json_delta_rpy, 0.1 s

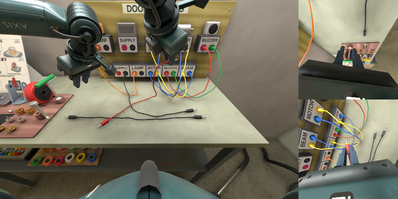R 456 -69 221, 56 -31 -76, -77 -53 -35, 11. L 441 250 145, 23 52 -82, -91 41 0, 24. Base. Head 0 40. Camera 114 0 334, 77 0 -64, 0 -100 0

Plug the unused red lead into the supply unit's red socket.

{"right": {"position": {"x": 10.8, "y": 14.0, "z": 3.4}, "rotation": {"roll": 0.8, "pitch": -0.8, "yaw": 3.9}, "grip": 0.00}, "left": {"position": {"x": -13.3, "y": 6.9, "z": 2.6}, "rotation": {"roll": -0.1, "pitch": -0.1, "yaw": 3.9}}}
